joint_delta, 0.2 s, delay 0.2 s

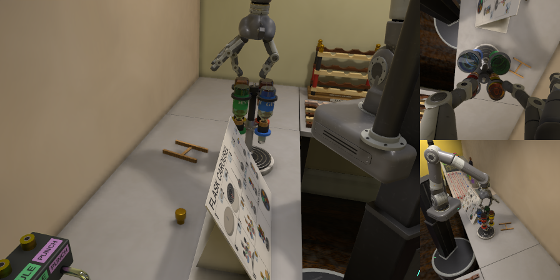R joints 16 5 45 121 -21 63 -49, 428 199 360, 2 3 -100, 44 90 3, 52, tips 0 -39 176, 30 121 160, 0 37 178, -30 121 160. Torso joints 839. Base. Camera -481 759 660, 80 -37 -47, -40 -91 3

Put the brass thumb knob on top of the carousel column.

R382596546424394530706501t500500500i500503498m500500500r500503497 B500500500
